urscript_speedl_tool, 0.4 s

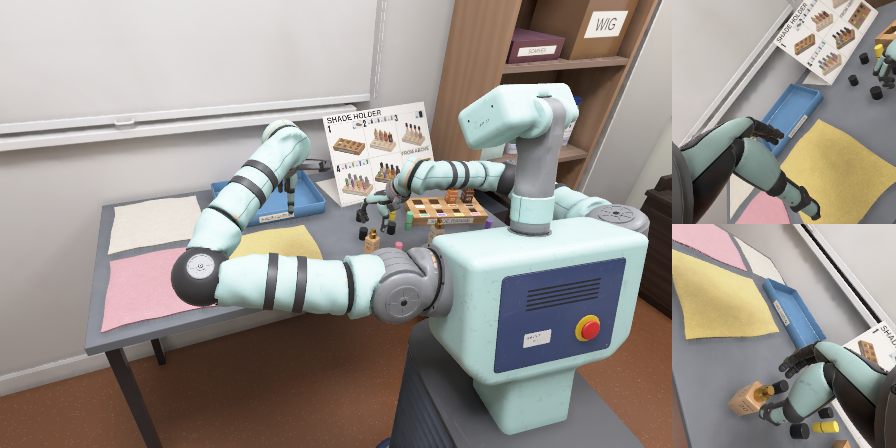R 125 593 875, 1 100 0, -73 0 69, 48, tips 12 9 105, 18 69 105, 3 70 105. L -93 477 794, 0 100 0, 25 0 -97, 81, tips 13 10 103, 18 -89 104, 3 -89 105. Base. Camera 707, 2 56 83, 100 -4 0

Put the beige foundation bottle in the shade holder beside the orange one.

speedl(in_tool([0.003, 0.001, 0.104, 0.01, 0.01, -0.02]), a=5) # right
rq_move(103) # right
set_thumb([0.000, 0.000, 0.000]) # right
set_index([0.000, 0.000, 0.000]) # right
set_middle([0.000, 0.000, 0.000]) # right
speedl(in_tool([0.000, 0.000, 0.000, 0.00, 0.00, 0.00]), a=5) # left
rq_move(0) # left
set_thumb([0.000, 0.000, 0.000]) # left
set_index([0.000, 0.000, 0.000]) # left
set_middle([0.000, 0.000, 0.000]) # left
set_base([0.000, 0.000, 0.000])
